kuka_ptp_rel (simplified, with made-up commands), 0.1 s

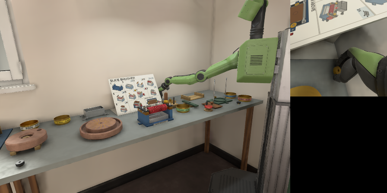R joints 57 4 28 -42 -22, 774 -218 18, 13 -26 -96, 97 25 7, 25, tips 15 25 125, 24 64 126, 6 65 126, -10 41 66. Torso joints 668. Base. Camera 139 1170 438, 47 -85 -25, -88 -47 -5

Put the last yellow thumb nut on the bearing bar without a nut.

PTP_REL {A1 -0.04, A2 0.00, A3 0.09, A4 -0.05, A5 0.00}
GRIP(8.9)
SET_thumb({thumb_x 0.9, thumb_y 8.5, thumb_z -3.0})
SET_index({index_x -0.8, index_y -3.1, index_z -1.8})
SET_middle({middle_x 0.0, middle_y -3.4, middle_z -2.1})
SET_ring({ring_x 0.0, ring_y 0.0, ring_z -1.1})
